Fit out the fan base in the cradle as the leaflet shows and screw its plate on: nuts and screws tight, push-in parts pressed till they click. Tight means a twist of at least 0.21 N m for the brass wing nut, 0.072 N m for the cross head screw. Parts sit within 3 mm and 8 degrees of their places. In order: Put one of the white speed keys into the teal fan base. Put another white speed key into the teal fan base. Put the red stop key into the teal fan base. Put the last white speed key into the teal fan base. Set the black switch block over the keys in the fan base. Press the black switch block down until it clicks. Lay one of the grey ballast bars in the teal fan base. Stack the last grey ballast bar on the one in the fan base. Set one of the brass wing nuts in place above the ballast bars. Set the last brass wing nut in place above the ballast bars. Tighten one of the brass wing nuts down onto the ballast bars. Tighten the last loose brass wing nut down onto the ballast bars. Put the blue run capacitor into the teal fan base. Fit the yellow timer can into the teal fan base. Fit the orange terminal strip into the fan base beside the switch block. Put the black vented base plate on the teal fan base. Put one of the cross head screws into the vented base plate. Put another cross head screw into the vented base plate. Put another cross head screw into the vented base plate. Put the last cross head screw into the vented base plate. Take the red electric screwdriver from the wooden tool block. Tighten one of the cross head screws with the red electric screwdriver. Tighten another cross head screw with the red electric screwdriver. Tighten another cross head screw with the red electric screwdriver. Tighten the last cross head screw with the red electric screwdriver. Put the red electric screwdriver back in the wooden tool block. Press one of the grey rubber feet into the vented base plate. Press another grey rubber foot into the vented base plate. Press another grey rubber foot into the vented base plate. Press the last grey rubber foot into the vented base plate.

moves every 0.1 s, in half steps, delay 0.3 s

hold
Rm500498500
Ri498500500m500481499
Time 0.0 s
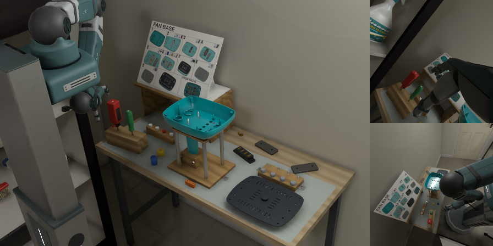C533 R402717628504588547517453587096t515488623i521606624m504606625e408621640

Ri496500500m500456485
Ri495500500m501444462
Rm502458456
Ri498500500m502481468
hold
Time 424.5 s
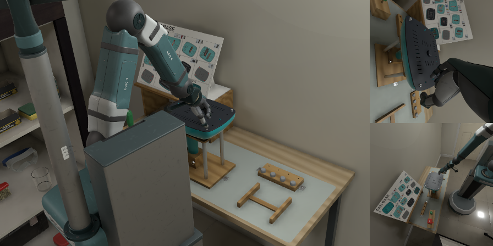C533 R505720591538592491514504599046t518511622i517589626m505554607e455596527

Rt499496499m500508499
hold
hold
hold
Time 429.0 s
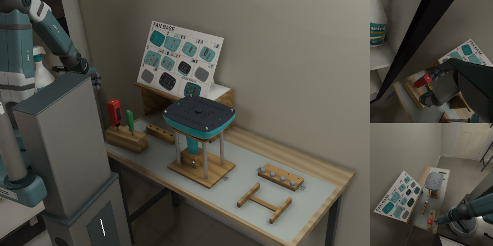C533 R389715655500600500530500595054t515512624i521581625m504581625e367592575

R502500499 B500500438
B500500431
R502500499 B500500426
B500500423
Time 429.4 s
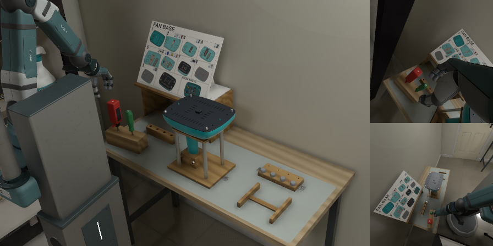C533 R403715652500600501542500591054t515512624i521581625m504581625e371592575

B500500423
R500498500500500500500 B500500426
B500500432
R500500500 B500500440
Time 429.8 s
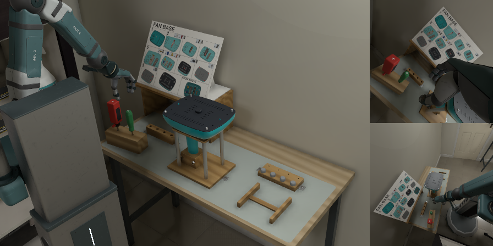C533 R426715643500600500561500579054t515512624i521581625m504581625e378592575

B500500450
B500500461
B500500474
R500500500 B500500488
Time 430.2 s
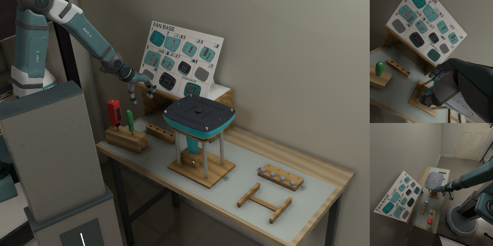C533 R444714631500600500575500566054t515512624i521581625m504581625e384592574

R498500501
hold
hold
hold
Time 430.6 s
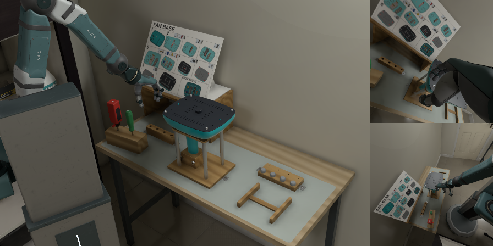C533 R450715626500600500579500561054t515512624i521581625m504581625e386592573

R482486520500492500500t500498500i500503500m500502500
R460476541500484500500
R442492561500478500500i500502500
R432516574500474500500
R427532582501472502500
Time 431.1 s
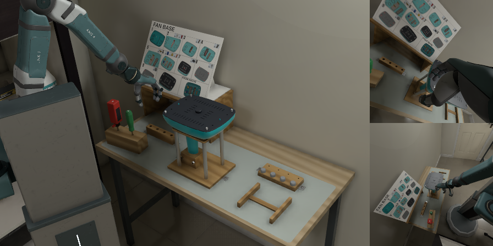C533 R448714628500600500578500563055t515512624i521582625m504582625e385592572

R425536583501472502500
R421536583501472502500
R421534583503472501500
R421534583503474501500
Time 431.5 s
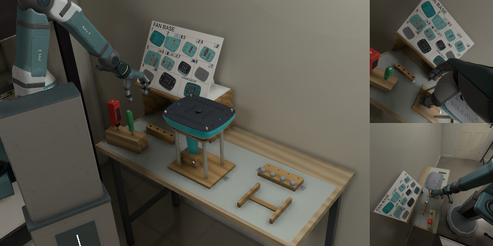C533 R435715642500600500565500576058t515511624i521584625m504583625e384593577

R421536583501474502500
R419538583501476502500
R422538580501476502500
R434544567502480499500
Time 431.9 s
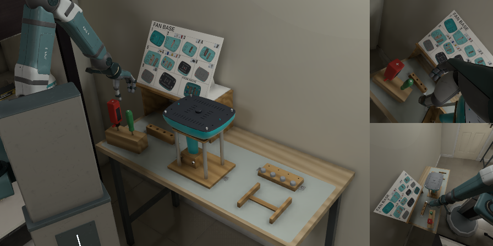C533 R420722658500600500549500587058t515511624i521584625m504583625e385597589

R449546550503486501500
R469530529
hold
R494500502
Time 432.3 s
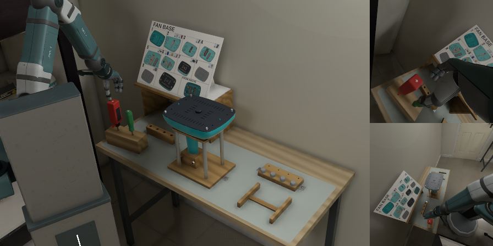C533 R406731674500600499534501594058t515511624i521584625m504583625e383603602

R497500499500498500500
R498502501
R500502500500500500500
R500500500
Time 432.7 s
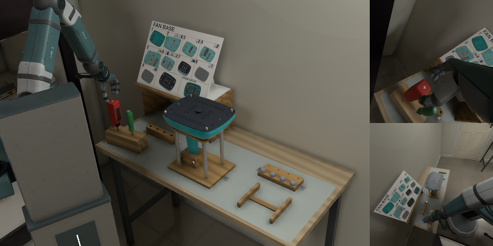C533 R402734678500600500531500595058t515511624i521584625m504583625e383606607

hold
hold
hold
R505510502
R509520505
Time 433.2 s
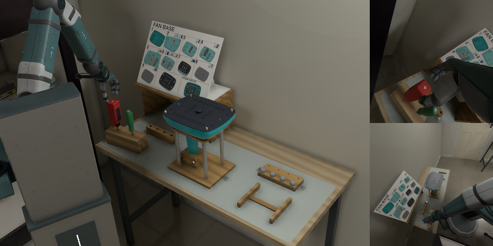C533 R402735678500600500531500595058t515511624i521584625m504583625e383606607

R506534504
R503542501
R500544500
R500542500
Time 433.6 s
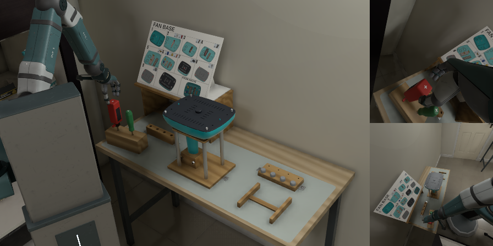C533 R403738678500600500531500595058t515511624i521584625m504583625e384608609

R500530500
R500518500
hold
hold
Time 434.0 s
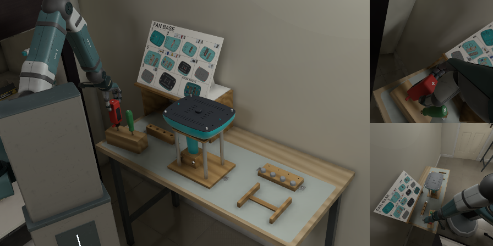C533 R403747679500600500531500595058t515511624i521584625m504583625e386613615

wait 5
Rt500506500i500495500m500495500
hold
Ri500495500m500495500
Rt500504500i500495500m500495500
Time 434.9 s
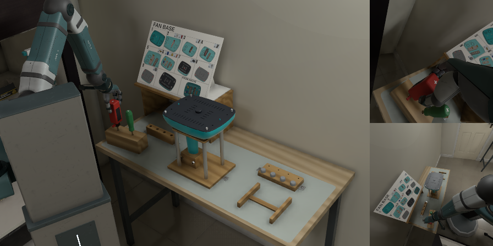C533 R403748679500600500531500595058t515511624i521584625m504583625e386615616

Rt500504500i500495500m500495500
Ri500495500m500496500
Rt500503500i500501500m500496500
Rt500498500m500496500
